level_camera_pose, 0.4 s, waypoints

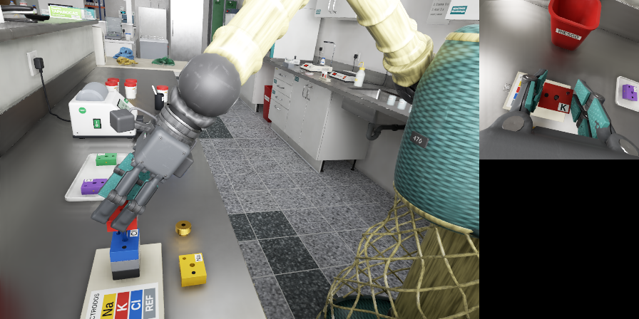R -165 269 382, -57 81 -16, -26 0 96, 53. Camera 413, 4 42 91, 100 -10 0
R459567346443581484474500596053

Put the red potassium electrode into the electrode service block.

R459568345443581484474500596045
